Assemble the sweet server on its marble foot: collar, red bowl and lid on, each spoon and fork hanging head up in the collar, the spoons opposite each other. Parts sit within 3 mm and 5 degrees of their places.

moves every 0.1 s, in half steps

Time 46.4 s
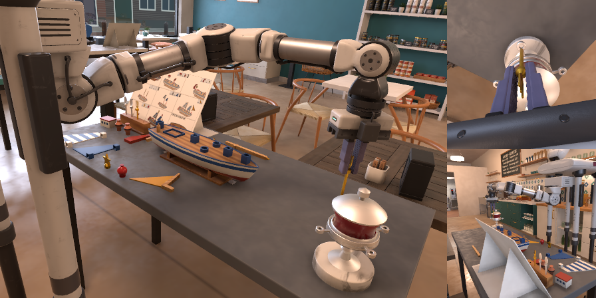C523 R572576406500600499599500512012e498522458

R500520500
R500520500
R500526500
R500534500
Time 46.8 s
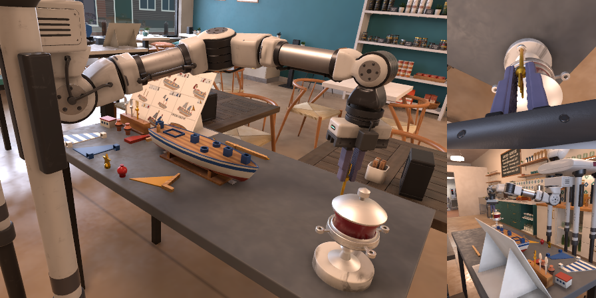C523 R572581407499600500599501512012e499524458

R500544500
R500552500
R500552500
R500550500
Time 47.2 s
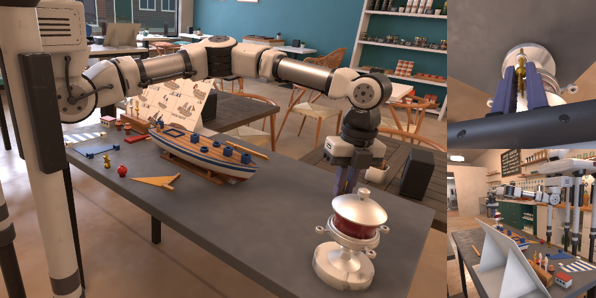C523 R572592406499600499599501512012e500529459

R500538500
R500526500
R500512500
R500504500
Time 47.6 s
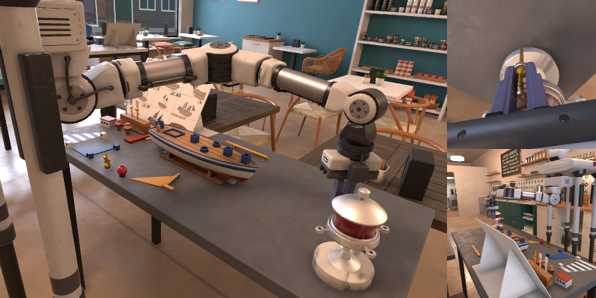C523 R572598406499600499599501512012e500532459

hold
hold
R500500500502500500520
hold
hold
